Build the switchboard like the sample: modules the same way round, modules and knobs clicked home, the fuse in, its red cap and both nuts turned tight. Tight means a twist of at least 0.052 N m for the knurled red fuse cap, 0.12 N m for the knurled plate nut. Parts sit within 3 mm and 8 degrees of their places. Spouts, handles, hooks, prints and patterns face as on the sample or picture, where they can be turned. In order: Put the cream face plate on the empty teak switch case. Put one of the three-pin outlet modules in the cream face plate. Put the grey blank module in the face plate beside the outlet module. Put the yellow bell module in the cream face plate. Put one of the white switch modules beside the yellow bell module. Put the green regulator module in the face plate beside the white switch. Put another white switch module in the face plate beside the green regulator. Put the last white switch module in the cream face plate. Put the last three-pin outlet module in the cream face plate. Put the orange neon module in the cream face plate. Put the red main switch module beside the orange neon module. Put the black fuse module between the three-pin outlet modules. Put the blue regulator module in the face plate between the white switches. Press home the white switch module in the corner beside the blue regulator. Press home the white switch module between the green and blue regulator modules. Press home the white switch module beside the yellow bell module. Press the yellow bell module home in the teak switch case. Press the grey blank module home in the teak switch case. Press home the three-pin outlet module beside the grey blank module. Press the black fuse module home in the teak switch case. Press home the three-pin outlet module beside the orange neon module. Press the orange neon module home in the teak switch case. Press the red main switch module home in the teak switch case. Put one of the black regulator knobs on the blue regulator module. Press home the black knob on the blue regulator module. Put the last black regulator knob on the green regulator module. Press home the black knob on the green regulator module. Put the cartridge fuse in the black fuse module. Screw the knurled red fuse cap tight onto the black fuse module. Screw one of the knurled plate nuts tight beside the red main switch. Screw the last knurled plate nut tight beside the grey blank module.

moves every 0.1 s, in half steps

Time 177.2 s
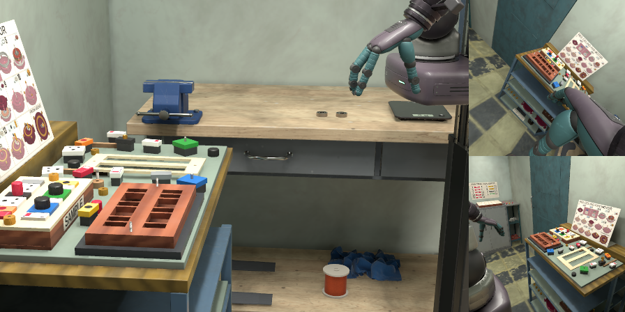C517 R575575608500600500401500488096t515488623i521606624m504606625r487607622l472604602e620465679

R500498503
B501502500
B505508500
R500500500 B511516500
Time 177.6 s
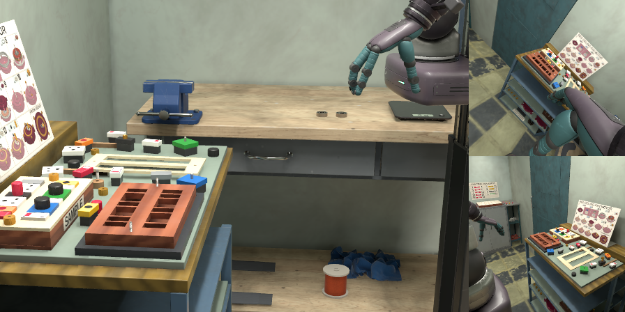C517 R575575606500600500401500488096t515488623i521606624m504606625r487607622l472604602e620465677

B517524500
B522531500
B526538500
B530543500
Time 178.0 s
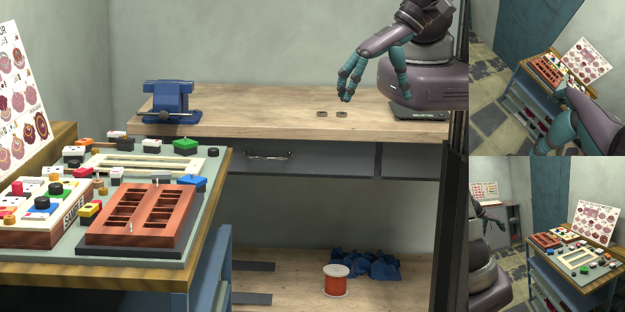C517 R566575590500600500401500488096t515488623i521606624m504606625r487607622l472604602e612466663

B533548500
B535551500
B537554500
B539556500
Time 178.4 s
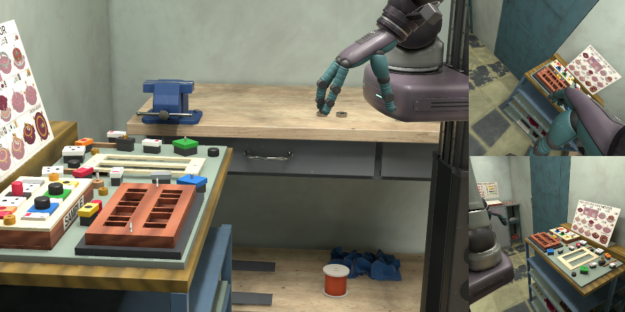C517 R553575565500600500401500488096t515488623i521606624m504606625r487607622l472604602e600466640

B539557500
B539557500
B538555500
B536552500
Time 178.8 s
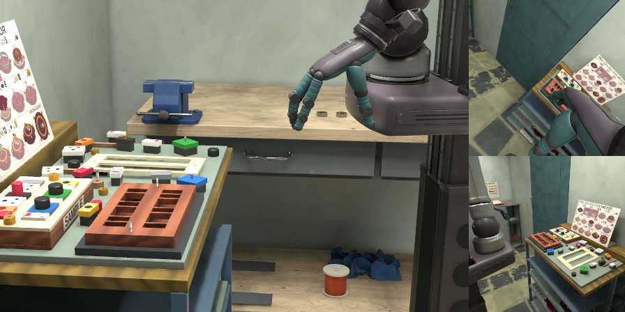C517 R539576539500600500401500488096t515488623i521606624m504606625r487607622l472604602e586465613

B533547500
B529543500
B526537500
B521531500
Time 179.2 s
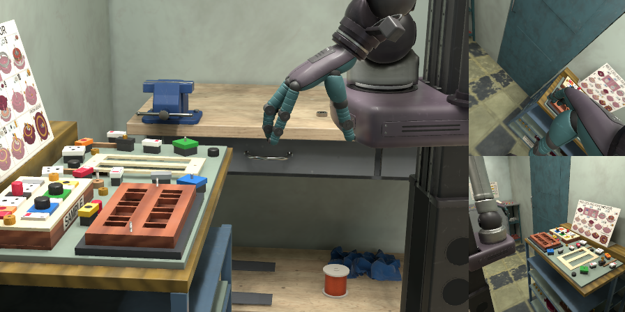C517 R529575520500600500401500488096t515488623i521606624m504606625r487607622l472604602e575465593

B517524500
B511517500
B506509500
hold
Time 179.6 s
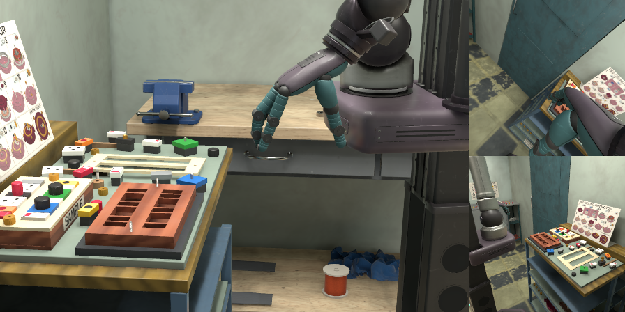C517 R526575513500600500401500488096t515488623i521606624m504606625r487607622l472604602e571465584

hold
hold
hold
hold
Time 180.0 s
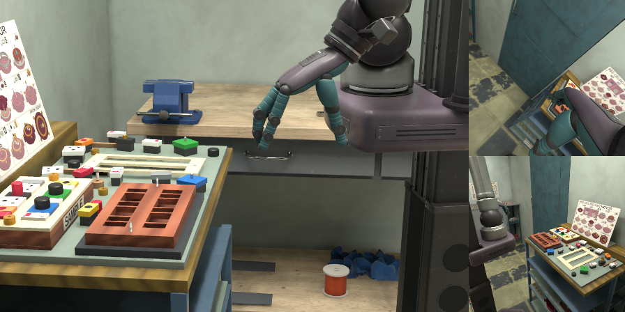C517 R526575513500600500401500488096t515488623i521606624m504606625r487607622l472604602e571465584

Rm500499500
Ri498500500m500485500r500492501l500499501
Ri496500500m500453485r500462496l502480507
Ri495500500m501445465r502437471l505448498
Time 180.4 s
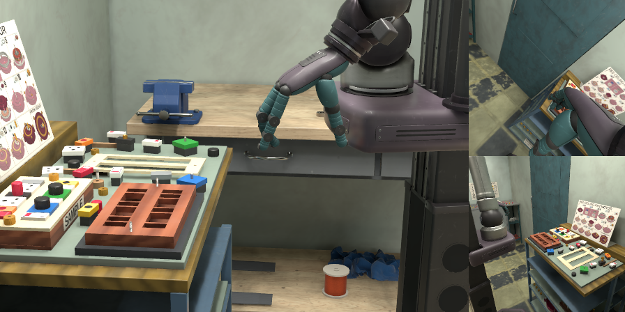C517 R526575513500600500401500488086t515488623i518605624m504573619r487581621l473592608e571465584

Rm502458453r502446450l507438471
Ri498500500m502482464r502473451l505459452
Rr501495473l502486462
Rl500500482
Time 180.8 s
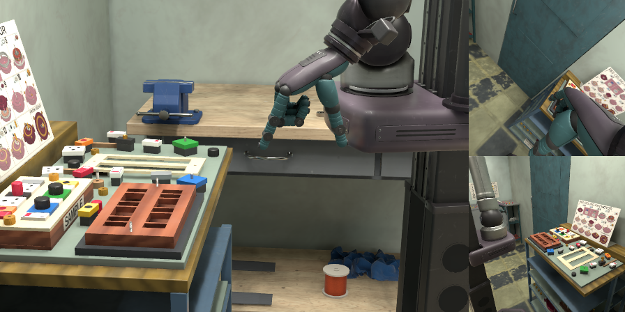C517 R526575513500600500401500488072t515488623i516605624m506544575r490540568l478538563e571465584

Rr500501497
R498498509500502500500l501500498
R493498520500506500500
R480498544500514500500t500511501i500489501
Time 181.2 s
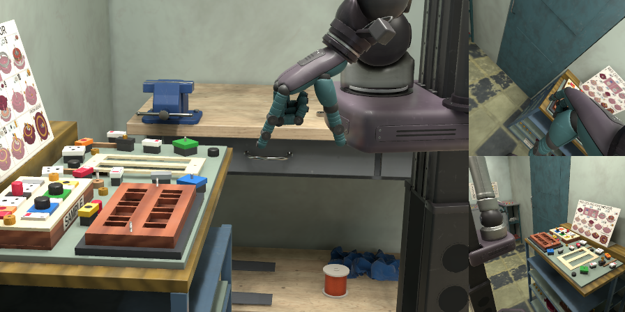C517 R525575515500600500401500490071t515488623i516605624m506543575r490540566l479539560e571465585

R465500571499522499500t500512501
R453500597499532499500t500513501i500487500
R443500613499538499500t500510497i499487489
R440498623501540499500t500511490i500486484
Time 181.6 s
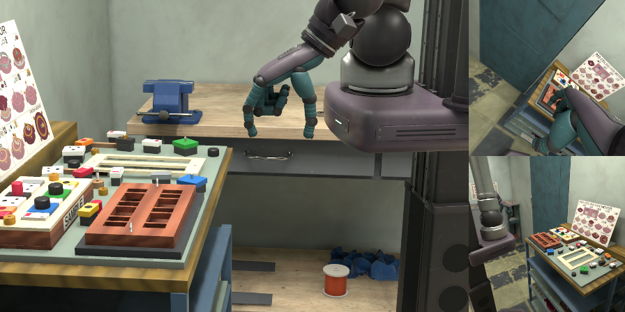C517 R517575531501600499400501508044t515505623i515584620m506543575r490540566l479539560e570464591

R438498625501542499500t501513483i501489484
R438500628501542499500i502490492
R438500628499542499500t501511491i501492498
R438500628500542500500t500509497
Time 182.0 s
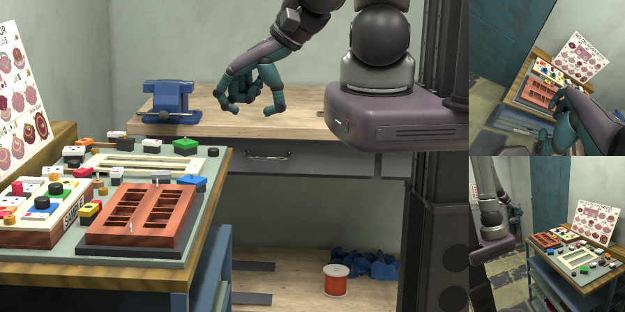C517 R506575552502600499405502532024t517519607i517572608m506543575r490540566l479539560e569463599

R438498628500542500500t499502499i500497499m500500499l500500499
R440500626500542500500t500507497i502490496m500500497r500500497l500500498
R440500626499542499500t500501500i500499500m500500499r501500500l500500499
R438500628499542499500t501502500m500500501
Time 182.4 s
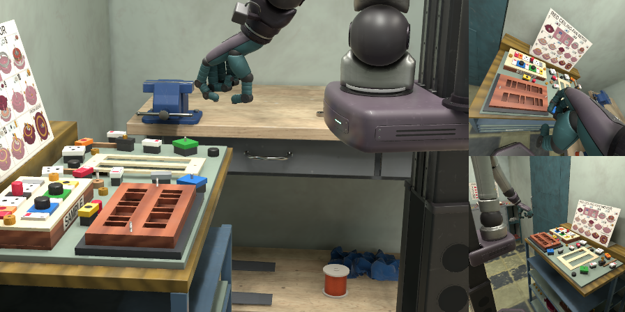C517 R496575573502600498416503555016t516524606i518567607m506543573r490540565l479539559e569462603

R438498628500542500500i499505502r500500501l500500501
R438498628500542500500
R438498628500542500500
R438500628500542500500
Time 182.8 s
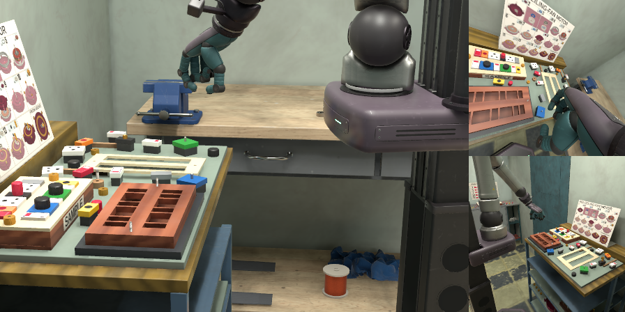C517 R485575595502600496432504574018t517524606i517570608m506543574r490540566l478539560e566462601

R438500628500542500500e456510447
R438500628500544500500
R440498626500542500500
R440498626500542500500
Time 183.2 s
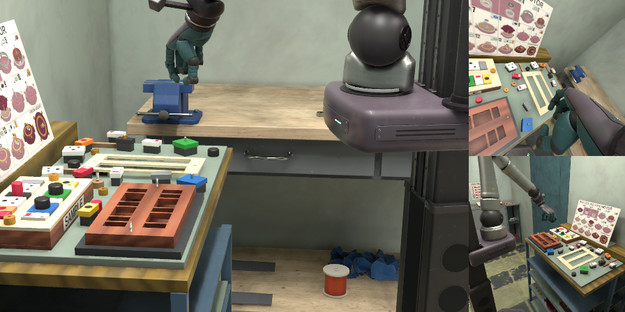C517 R474575616502600495453505588018t517524606i517570608m506543574r490540566l478539560e558464592

R438498628500542500500
R440498629499542501500
R440500629499542501500
R441500628499542501500
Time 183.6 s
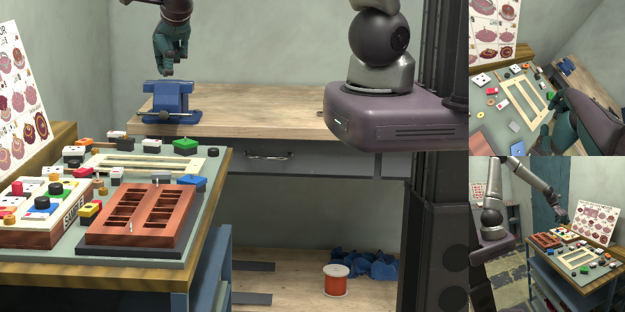C517 R463575637501600494476506597018t517524606i517570608m506543574r490540566l478539560e542469588

R440500626499542501500
R442504623499540501500
R446512616499538501500
R455520597500532500500
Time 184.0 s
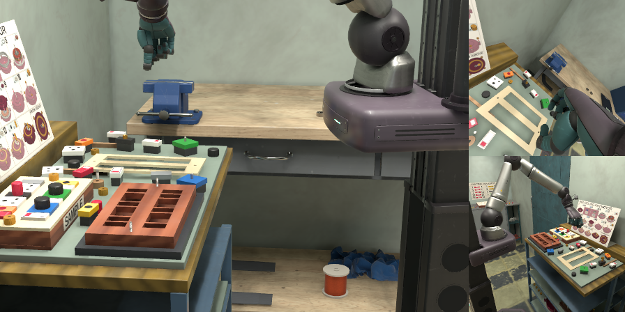C517 R453577658499600493500507600018t517524606i517570608m506543574r490540566l478539560e524477592

R467522572500524500500
R481518545500516500500
R493510523
R499504507
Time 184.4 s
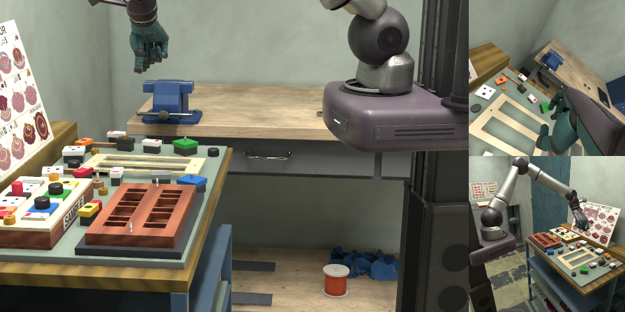C517 R449580665499600493509507599018t517524606i517570608m506543574r490540566l478539560e514484595

hold
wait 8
R504498501
hold
hold
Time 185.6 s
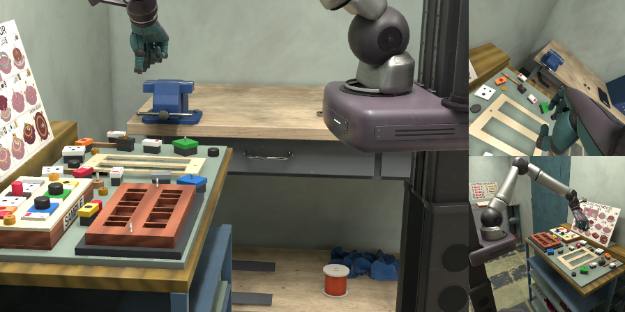C517 R450580665499600493509507599018t517524606i517570608m506543574r490540566l478539560e514484595

R503498503
hold
hold
R501500501
R503508500e500508503
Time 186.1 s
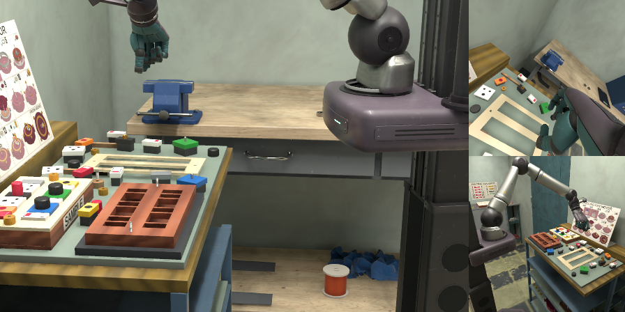C517 R450580666499600493509507599018t517524606i517570608m506543574r490540566l478539560e514484595

R503520500e501522501
R503536500e501536501
R501548501e500548500
R501558501e497556500
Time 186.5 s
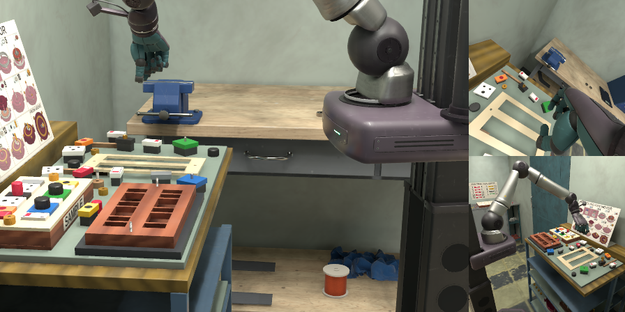C517 R450586666499600493509507599018t517524606i517570608m506543574r490540566l478539560e514489596

R501566501e494560500
R503562500e496558499
R503556500e499554499
R503548500e501552499
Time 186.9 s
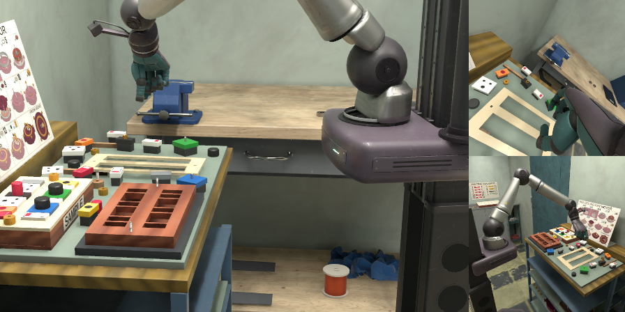C517 R450597666499600493509507599018t517524606i517570608m506543574r490540566l478539560e513499596

R503550500e500552500
R501550501e500552500
R501550501e500552500
R501550501e500554500
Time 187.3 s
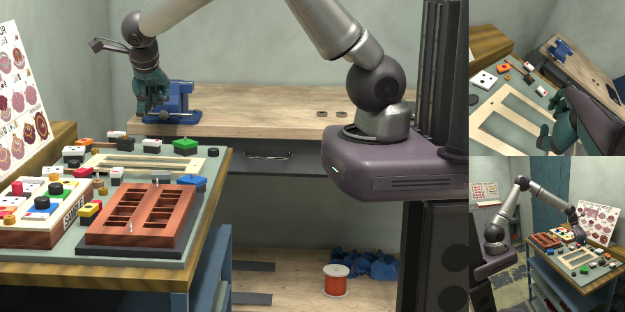C517 R450606666499600493509507599018t517524606i517570608m506543574r490540566l478539560e513507596

R501552501e500554500
R503552500e500554500
R503552500e500554500
R503552500e500554500
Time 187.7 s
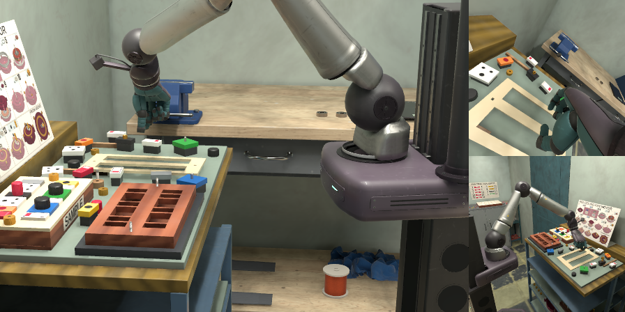C517 R450615666499600493509507599018t517524606i517570608m506543574r490540566l478539560e514517596

R500552500e499554499
R501552501e499554499
R501550501e499554499
R501548501e501552499
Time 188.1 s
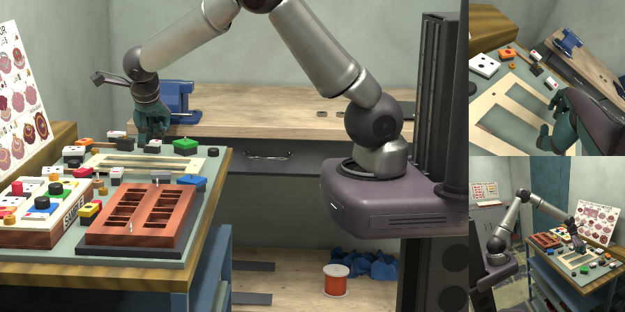C517 R450624666499600493509507599018t517524606i517570608m506543574r490540566l478539560e513526596

R503542500e504548501
R503530500e506540500
R501518501
R501506501
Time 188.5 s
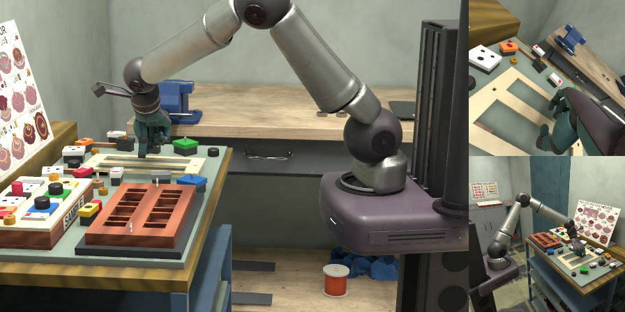C517 R450629666499600493509507599018t517524606i517570608m506543574r490540566l478539560e514533596

hold
hold
R497512497
R493522493499500501500
R493526493
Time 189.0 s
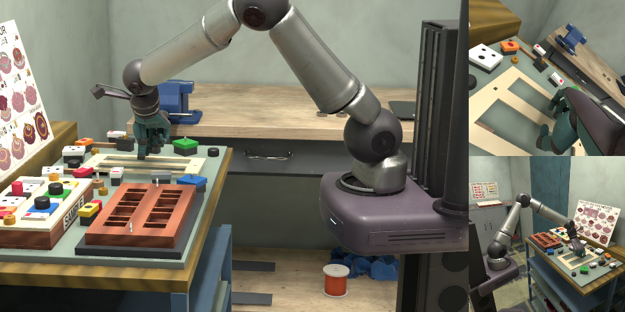C517 R449630665498600493509507599018t517524606i517570608m506543574r490540566l478539560e513534596

R497522497
R500516500
R503512500t501505500i501495500
hold
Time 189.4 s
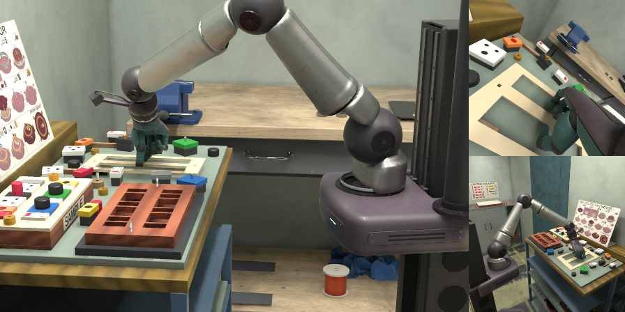C517 R448634665498600493509507599017t517525606i517569608m506543574r490540566l478539560e512535595

R503504500t500504500i500495500
Rt500502500i500495500
Ri501495500
Rt499498499i500499499
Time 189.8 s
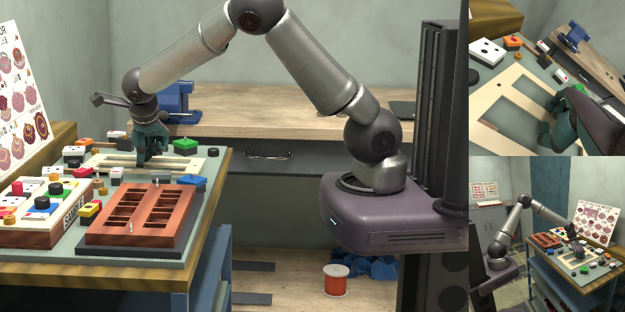C517 R449634665498600493509507599010t517528607i518564608m506543574r490540566l478539560e512535595

Rt500501499i501498498m500500498r500500499l501501499
Rt500504498i500496497m500500497r500500497l501500497
Rm500500497
Rt501506498i501494498m500500497r500500497l501500497
R501500501i501493498m500500497r500500497l501501497
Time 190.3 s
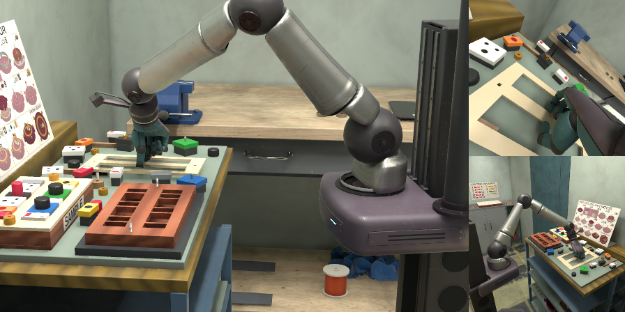C517 R449634665498600493509507599010t517529606i518564607m506543571r490540563l479539557e512535595

Rm500500497
Rm500500497r500500497l500500498
Rm500500497r500500497l500500498
hold
